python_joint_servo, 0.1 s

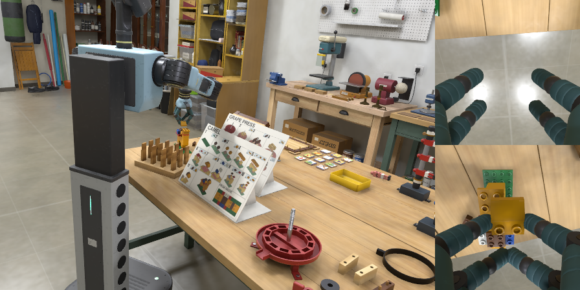R joints 69 10 -80 67 68 -81 -79, 546 -1 964, 9 9 -99, -71 71 0, 24, tips 19 -20 130, 19 21 131, -19 5 126, -19 -5 126. L joints 75 47 -82 87 80 -87 8, 526 244 1001, 0 0 -100, -85 53 0, 46, tips 19 31 131, 19 -31 131, -19 -30 131, -19 31 131. Torso joints 807. Base. Camera -1134 -945 1501, 87 37 -33, 42 -91 7
right.servo_j([1.213, 0.178, -1.388, 1.174, 1.178, -1.410, -1.387])
right.gripper.move(0.024)
right.move_thumb(0.019, -0.020, 0.130)
right.move_index(0.019, 0.021, 0.131)
right.move_middle(-0.019, 0.005, 0.126)
right.move_ring(-0.019, -0.005, 0.126)
left.servo_j([1.312, 0.817, -1.432, 1.523, 1.393, -1.511, 0.139])
left.gripper.move(0.046)
left.move_thumb(0.019, 0.031, 0.131)
left.move_index(0.019, -0.031, 0.131)
left.move_middle(-0.019, -0.030, 0.131)
left.move_ring(-0.019, 0.031, 0.131)
torso.move(0.807)
base.move(0.000, 0.000, 0.000)

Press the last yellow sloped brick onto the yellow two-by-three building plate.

right.servo_j([1.205, 0.186, -1.390, 1.185, 1.168, -1.394, -1.382])
right.gripper.move(0.010)
right.move_thumb(0.019, 0.008, 0.117)
right.move_index(0.019, -0.022, 0.104)
right.move_middle(-0.019, -0.019, 0.109)
right.move_ring(-0.019, 0.018, 0.110)
left.gripper.move(0.045)
left.move_index(0.019, -0.032, 0.131)
